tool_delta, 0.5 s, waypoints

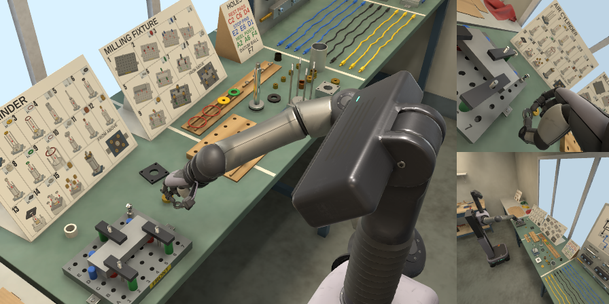R -123 889 858, 0 100 0, -82 0 57, 8, tips 15 24 91, 15 52 92, 5 38 54, -9 35 49. Base. Camera 1819, 0 65 76, 100 1 0

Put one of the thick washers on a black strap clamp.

R653498484500501500492t500504498i500496498m500499501r500500500 B500500500
